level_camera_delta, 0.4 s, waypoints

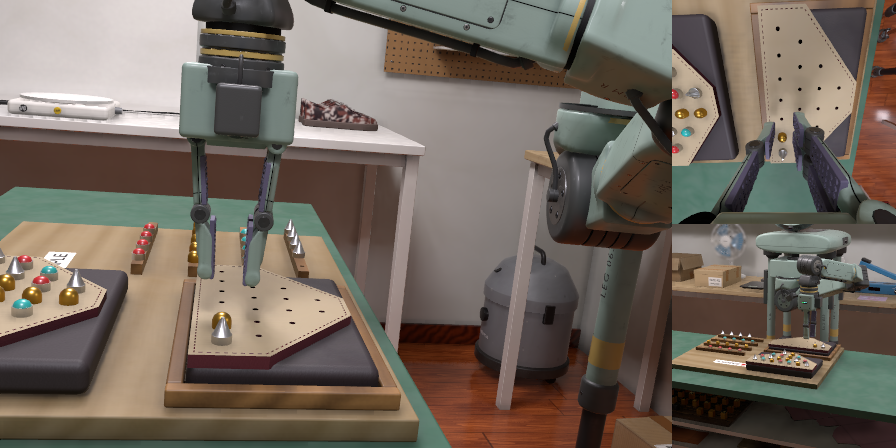R -71 157 569, 0 100 0, 99 0 11, 23. Camera 258, 2 21 98, 100 -9 0

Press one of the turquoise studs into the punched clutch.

R496499661500500500504
